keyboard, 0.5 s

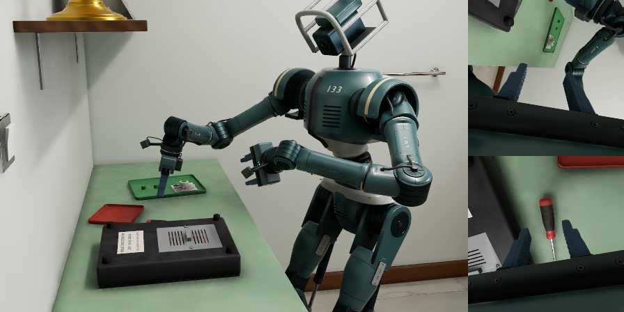R -236 525 1615, -26 97 -5, -9 3 100, 48. L 37 418 1456, -46 42 78, -20 -91 37, 56. Base. Camera 659, 0 25 97, 100 1 0

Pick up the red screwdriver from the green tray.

R> a3 f39 i1 e3
